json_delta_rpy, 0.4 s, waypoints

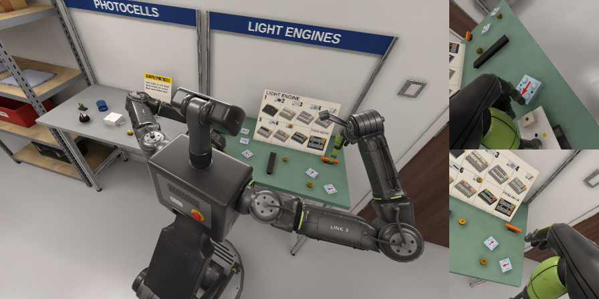R 373 -339 347, 0 1 -100, 100 0 0, 96, tips 15 -12 123, 21 106 124, 4 106 125, -13 107 122, -28 104 102. L 371 156 31, 1 -1 -100, -25 97 -1, 37, tips 15 -11 125, 15 -83 126, 7 -43 75, -10 -40 66, -22 -39 59. Base. Camera -316 -264 870, 62 34 -70, 53 -85 5

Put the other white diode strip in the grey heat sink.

{"right": {"position": {"x": 0.7, "y": 0.4, "z": 0.0}, "rotation": {"roll": -0.6, "pitch": 0.2, "yaw": 0.0}}, "left": {"position": {"x": -1.1, "y": 1.7, "z": 2.0}, "rotation": {"roll": 0.7, "pitch": 0.2, "yaw": -0.5}, "thumb": {"thumb_x": 0.1, "thumb_y": -0.5, "thumb_z": 0.1}, "index": {"index_x": 0.0, "index_y": -0.2, "index_z": 0.0}, "middle": {"middle_x": -0.1, "middle_y": -0.1, "middle_z": -0.6}, "ring": {"ring_x": 0.0, "ring_y": -0.1, "ring_z": -0.1}, "little": {"little_x": 0.6, "little_y": 0.0, "little_z": -0.5}}, "base": {"forward": 0.2, "left": -0.1, "turn_left": 0.0}}
